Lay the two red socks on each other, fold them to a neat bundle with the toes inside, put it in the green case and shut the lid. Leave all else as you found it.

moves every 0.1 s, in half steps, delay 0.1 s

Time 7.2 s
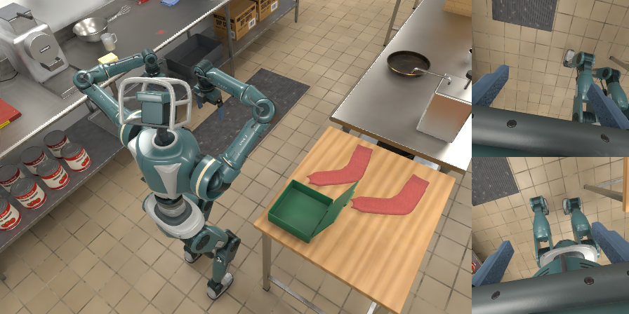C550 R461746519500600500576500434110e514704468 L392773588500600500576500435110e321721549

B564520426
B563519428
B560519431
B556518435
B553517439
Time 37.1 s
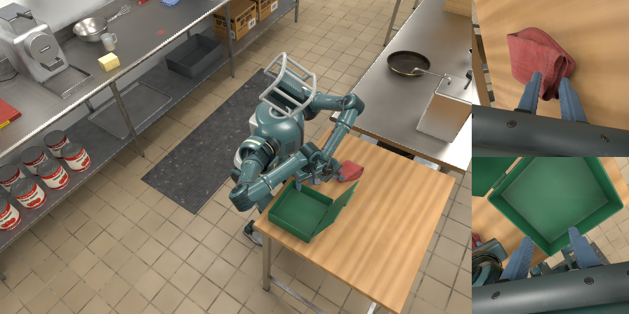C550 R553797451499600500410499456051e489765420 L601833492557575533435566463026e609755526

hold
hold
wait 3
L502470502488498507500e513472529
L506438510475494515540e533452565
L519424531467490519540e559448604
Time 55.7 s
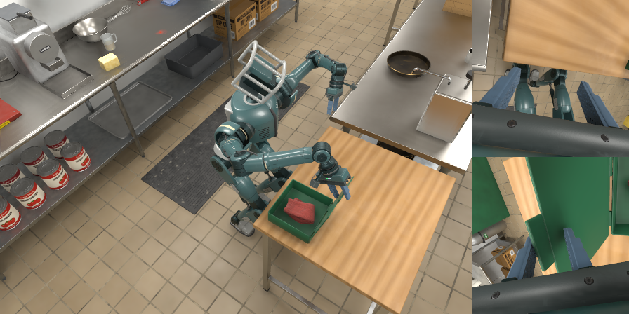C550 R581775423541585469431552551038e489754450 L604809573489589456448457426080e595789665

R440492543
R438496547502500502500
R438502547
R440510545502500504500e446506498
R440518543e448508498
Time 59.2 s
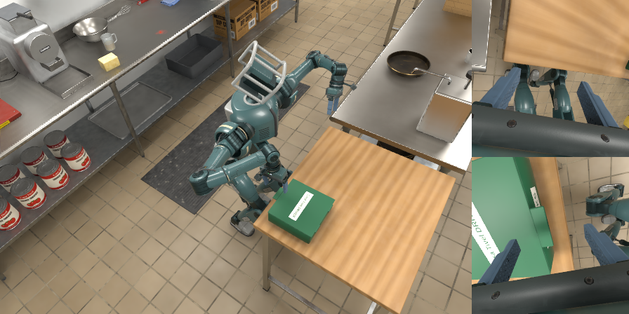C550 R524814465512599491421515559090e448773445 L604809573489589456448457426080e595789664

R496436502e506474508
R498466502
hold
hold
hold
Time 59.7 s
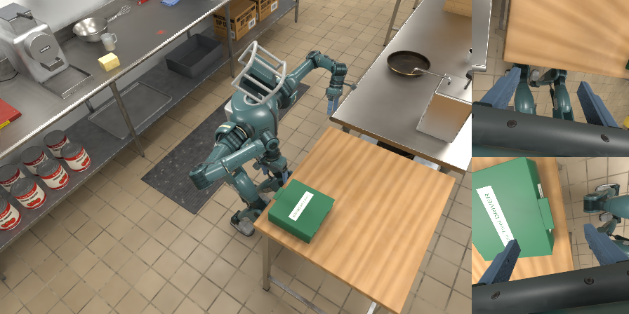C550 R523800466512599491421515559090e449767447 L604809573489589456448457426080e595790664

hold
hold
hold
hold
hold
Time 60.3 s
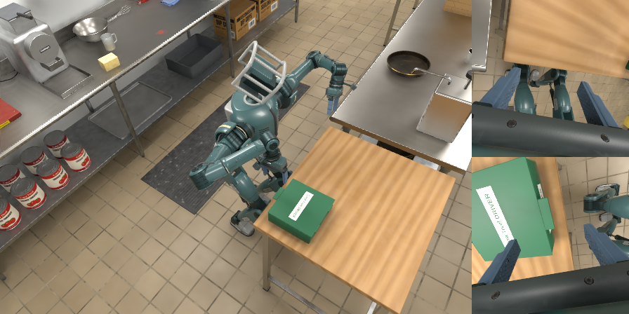C550 R523800466512599491421515559090e449767447 L604809573489589456448457426080e595790664

done
